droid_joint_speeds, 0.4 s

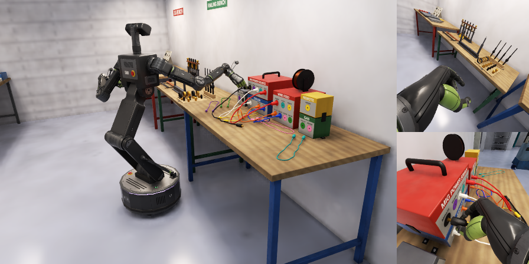R joints 52 35 -19 62 -9 -92 119, 607 -567 985, 52 -27 -81, -45 -89 0, 6, tips 15 33 124, 15 63 125, 7 45 63, -10 43 56, -22 42 51. L joints -43 4 81 126 100 -76 11, 162 442 972, 55 -60 -58, -74 -67 0, 19, tips 15 -23 124, 15 -71 125, 6 -43 74, -10 -41 65, -21 -39 60. Torso joints 449. Base. Camera -1281 -1877 1457, 67 66 -34, 69 -72 -5

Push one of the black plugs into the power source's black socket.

[-0.06, 0.02, 0.02, 0.12, 0.01, -0.07, 0.00, 1.00, 0.000, 0.000, 0.000, 0.000, 0.000, 0.000, 0.000, 0.000, 0.000, 0.000, 0.000, 0.000, 0.000, 0.000, 0.000, 0.00, 0.00, 0.00, 0.00, 0.00, 0.00, 0.00, 0.81, 0.000, 0.000, 0.000, 0.000, 0.000, 0.000, 0.000, 0.000, 0.000, 0.000, 0.000, 0.000, 0.000, 0.000, 0.000, 0.000, 0.000, 0.000, 0.000]
